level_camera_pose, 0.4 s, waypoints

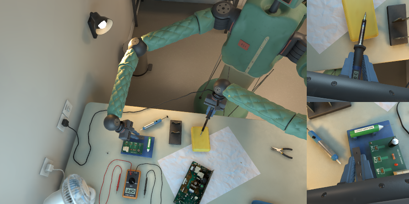R -132 1202 400, 57 82 -9, -15 0 -99, 14. L 301 1117 504, -14 95 -29, -90 0 44, 20. Base. Camera 1257, -2 89 46, 100 3 0
R467801350557582491485500401014 L575779376486595471410500544020 B500500500

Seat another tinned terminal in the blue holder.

R467801351557582491485500401014 L575779376486595472410500544000
